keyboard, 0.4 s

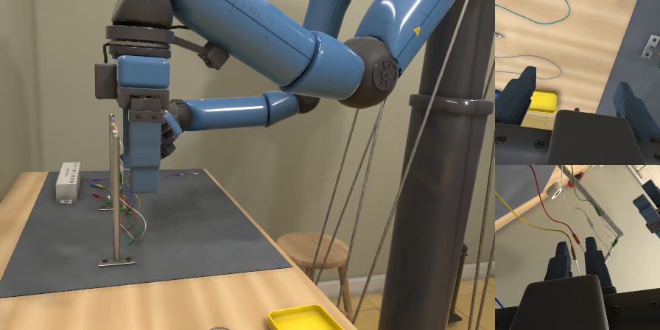R -199 172 757, -19 23 -95, 79 -54 -29, 20. L -115 120 459, 0 100 0, -33 0 94, 94. Base. Camera 319, 1 23 97, 100 -6 0

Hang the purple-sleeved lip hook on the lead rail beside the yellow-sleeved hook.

R> a1 w8
